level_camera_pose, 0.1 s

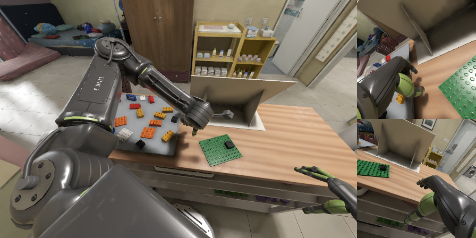R 405 437 97, -24 91 34, 24 -29 93, 96, tips 15 -12 123, 21 106 124, 4 106 125, -13 107 122, -28 104 102. L 65 436 346, 0 100 1, 9 1 -100, 27, tips 15 -18 124, 15 -76 126, 6 -43 74, -10 -41 65, -21 -39 60. Base. Head 33 47. Camera 509, 0 73 68, 100 0 0
R601609274476591534524471593096t500500500i500500500m500500500r500500500l500500500 L516609337500600501509501400027t500500500i500500500m500500500r500500500l500500500 B500500500 E500500

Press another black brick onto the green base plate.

R601609274476591534524472593096 L505609347500600501496501400027
